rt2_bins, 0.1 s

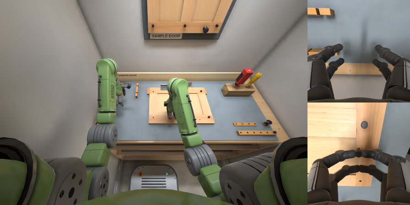R 448 -111 64, 0 -1 -100, -100 -6 0, 8, tips 18 -12 130, 18 12 130, -18 6 130, -18 -5 130. L 535 216 102, 0 0 -100, -100 0 0, 69, tips 19 42 147, 18 -43 146, -18 -43 147, -18 42 146. Base. Head 0 56. Camera 105 0 705, 56 0 -83, 0 -100 0

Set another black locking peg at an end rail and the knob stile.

0 126 147 129 128 128 127 255 128 128 128 128 128 128 128 128 128 128 128 128 128 128 128 128 128 128 115 128 128 128 128 128 128 128 128 128 128 128 128 128 128 128 128 128
